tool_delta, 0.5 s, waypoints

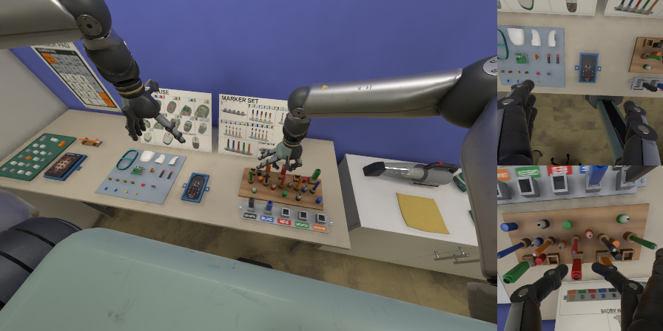R 145 556 390, 0 100 0, -99 0 17, 34, tips 0 -27 145, 23 102 129, 0 25 146, -23 102 129. L -286 374 388, 0 100 0, 98 0 -21, 126, tips 0 76 145, 23 -74 147, 0 -74 147, -23 -74 147. Base. Camera 703, 0 81 58, 100 0 0

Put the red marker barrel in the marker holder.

R458489513500500501499t500500500i500500499m500500500r500499501 L500500500500499500500 B500500500
